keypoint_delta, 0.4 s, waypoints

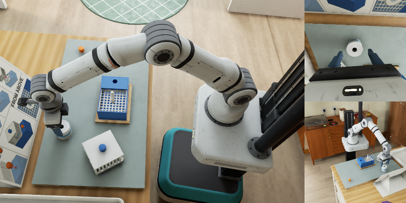R -271 913 456, 1 100 0, -10 0 99, 80. Base. Camera 1816, 6 85 52, 100 -7 0

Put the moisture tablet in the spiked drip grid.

R499531498499499500497499500 B500500500
